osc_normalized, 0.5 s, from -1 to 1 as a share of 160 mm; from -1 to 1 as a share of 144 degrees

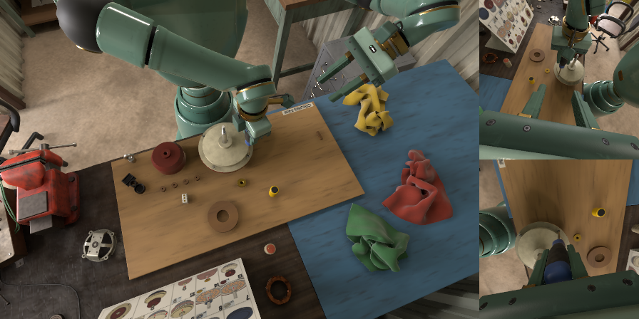R 487 56 215, 1 1 -100, 99 12 1, 29. L 501 237 360, -1 -71 -70, -100 1 0, 45. Base. Camera 770 -78 801, -36 13 -93, 34 94 0

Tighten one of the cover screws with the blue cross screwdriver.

[-0.006, 0.006, 0.070, -0.001, 0.000, 0.124, 0.66, 0.000, 0.000, 0.000, 0.000, 0.000, 0.000, 0.18, 0.000, 0.000, 0.000]
